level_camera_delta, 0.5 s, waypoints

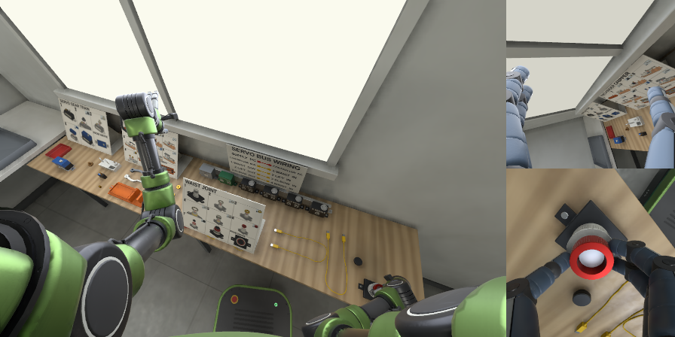R 545 983 71, 0 100 0, -88 0 -47, 39, tips 0 -28 145, 12 27 146, -12 28 147. L -372 497 632, -22 41 89, 10 91 -39, 126, tips 0 75 145, 12 -74 147, -12 -74 147. Base. Camera 1781, 0 81 59, 100 0 0

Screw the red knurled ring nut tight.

R499500501500405500507t500496500i500504500m500504500 L500500500 B500500500
